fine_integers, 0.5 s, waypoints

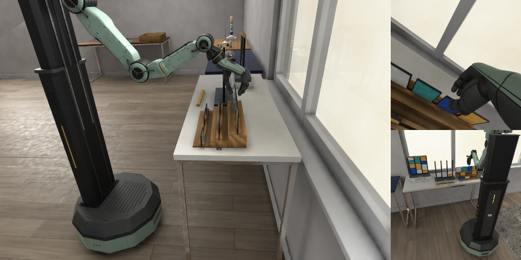R 783 27 1006, 5 1 -100, 100 7 5, 20, tips 19 36 149, 27 76 150, 6 76 150, -16 76 145. Base. Camera 876 -1089 1381, -23 86 -46, 97 23 -5
78336,2719,100563,21197,22753,567,2015,1913,3631,14875,2728,7558,15007,564,7554,14967,-1607,7617,14541,0,0,0

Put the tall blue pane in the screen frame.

79192,1245,99907,21255,22778,438,2050,1908,3641,14875,2725,7561,15005,566,7558,14964,-1604,7611,14542,2,0,0
